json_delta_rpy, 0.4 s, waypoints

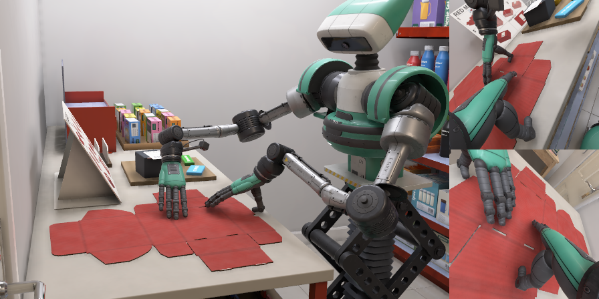R 533 -155 876, 2 -9 -100, 12 99 -9, 96, tips 13 17 107, 27 146 94, 1 156 98, -17 145 98, -38 124 84. L 356 -71 878, -3 -10 -99, -84 55 -3, 96, tips 17 -15 107, 27 -143 97, 4 -153 102, -17 -145 97, -38 -124 85. Base. Camera 839 1270 1379, -29 -93 -22, -95 30 1

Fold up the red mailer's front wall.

{"right": {"position": {"x": -2.4, "y": -2.8, "z": -13.2}, "rotation": {"roll": -2.1, "pitch": 1.6, "yaw": 0.1}, "thumb": {"thumb_x": 2.3, "thumb_y": -1.2, "thumb_z": 0.8}, "index": {"index_x": -0.5, "index_y": -0.1, "index_z": 0.6}, "middle": {"middle_x": 2.6, "middle_y": -13.2, "middle_z": 13.7}, "ring": {"ring_x": 0.5, "ring_y": -0.8, "ring_z": 1.2}, "little": {"little_x": -0.3, "little_y": 0.8, "little_z": -1.3}}, "left": {"position": {"x": 5.5, "y": 0.7, "z": -1.1}, "rotation": {"roll": -0.1, "pitch": -4.6, "yaw": 0.1}, "thumb": {"thumb_x": -1.5, "thumb_y": -0.8, "thumb_z": -0.3}, "index": {"index_x": 0.0, "index_y": 0.8, "index_z": 0.7}, "middle": {"middle_x": 0.0, "middle_y": 0.5, "middle_z": 0.4}, "little": {"little_x": 0.2, "little_y": 1.2, "little_z": 1.2}}, "base": {"forward": 0.3, "left": -0.1, "turn_left": 0.0}}
